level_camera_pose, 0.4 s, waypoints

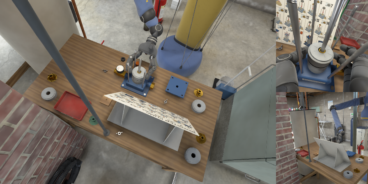R 50 778 479, -36 37 -86, -93 -18 31, 85, tips 0 -53 178, 15 67 178, -15 43 180. Base. Camera 900, 5 91 42, 100 -6 0
R512695370464537414407482531085t500500500i500500500m500500500 B500500500

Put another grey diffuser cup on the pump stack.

R513695369464537414407482531068t500510497m500492500
